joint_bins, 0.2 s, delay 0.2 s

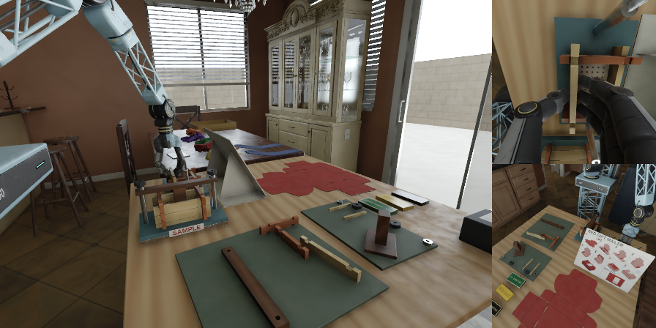R joints -51 48 -1 98 -1 33 53, 512 534 98, 3 0 -100, 100 -3 3, 11, tips 0 -19 176, 30 14 179, 0 15 178, -30 15 178. Torso joints 529. Base. Camera 411 -574 439, 37 88 -29, 92 -40 -4

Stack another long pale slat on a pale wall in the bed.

128 121 128 130 128 133 128 40 128 125 128 128 133 128 128 133 128 128 132 128 128 128 128 128
